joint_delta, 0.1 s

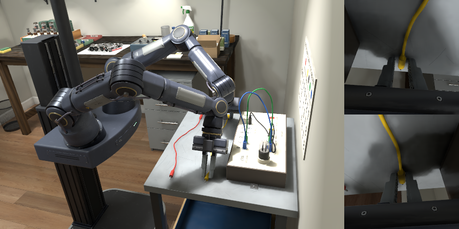R joints 0 62 20 72 110 -82 -43, 575 -214 856, -1 -54 -84, 100 -2 0, 13. L joints 3 65 28 71 105 -87 -41, 575 195 857, -1 53 -85, -100 -2 0, 22. Torso joints 505. Base. Camera 763 -962 1492, -32 82 -47, 94 32 -9

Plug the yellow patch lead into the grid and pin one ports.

R500500500500500500500487 L500500500500500500500479 B500500500
